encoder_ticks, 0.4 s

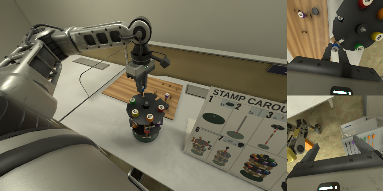R joints 105 33 65 109 72 102 34, 57 -572 282, 0 0 -100, 0 -100 0, 110. L joints 96 57 -85 119 -82 98 -35, 378 216 210, 0 0 -100, -99 12 0, 22. Torso joints 353. Base. Head 31 45. Camera 110 43 479, 61 37 -70, 52 -85 0
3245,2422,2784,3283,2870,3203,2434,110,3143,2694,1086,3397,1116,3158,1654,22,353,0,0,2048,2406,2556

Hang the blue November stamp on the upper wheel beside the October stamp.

3245,2422,2784,3283,2870,3203,2434,110,3142,2684,1088,3424,1120,3155,1690,0,353,0,0,2048,2405,2556
